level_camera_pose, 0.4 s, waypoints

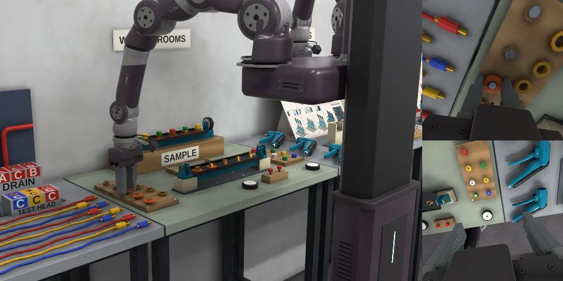R 308 222 1814, 0 100 0, 73 0 68, 94. L -241 465 1393, -1 100 0, 53 1 85, 31. Base. Camera 1298, 0 23 97, 100 0 0
R577556704500600500573500568094 L440616598499600500553501585031 B500500500

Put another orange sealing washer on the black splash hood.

R577556703500600500573500568094 L444604601499600500553500585000
